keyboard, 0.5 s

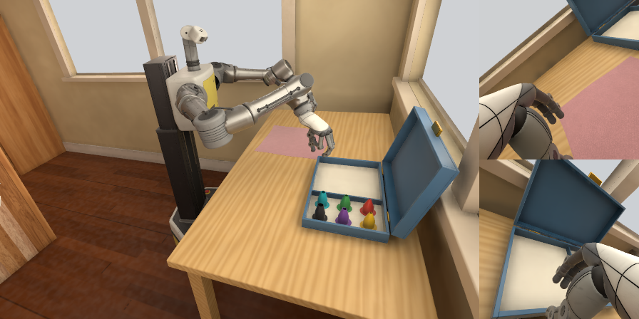R 250 496 862, 1 100 -1, 62 -2 -78, 36, tips 14 25 134, 25 77 135, 7 77 135, -11 44 71. L 269 497 1264, 0 100 0, -90 0 43, 59, tips 12 -13 134, 26 -88 135, 6 -89 135, -11 -44 71. Base. Camera 601, -5 51 86, 100 9 0

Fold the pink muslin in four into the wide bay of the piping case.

R> a45 w112 q15 x1
